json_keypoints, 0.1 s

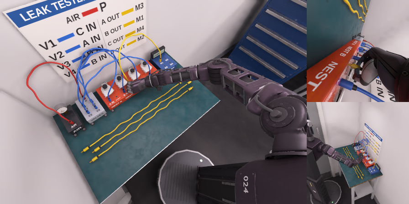R 544 -412 867, 82 -36 -45, 43 90 6, 1, tips 13 28 90, 16 46 92, 5 36 55, -8 34 49, -17 31 47. Base. Camera 353 -13 1525, 5 -45 -89, -98 -19 4
{"arm": {"points": [446.3, -369.7, 921.1, 539.8, -421.9, 866.1, 548.8, -403.0, 867.3], "thumb": [12.8, 27.8, 90.2], "index": [15.5, 46.5, 92.5], "middle": [5.2, 36.2, 55.0], "ring": [-7.9, 33.8, 49.4], "little": [-16.7, 31.0, 46.8]}, "base": [0.0, 0.0, 0.000]}

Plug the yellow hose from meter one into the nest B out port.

{"arm": {"points": [445.1, -373.9, 916.9, 538.4, -422.0, 857.7, 546.9, -404.0, 860.0], "thumb": [18.0, 49.5, 76.5], "index": [20.5, 25.2, 74.7], "middle": [5.1, 36.3, 55.4], "ring": [-8.0, 34.0, 49.5], "little": [-16.2, 31.0, 47.1]}, "base": [-0.1, 0.2, 0.000]}
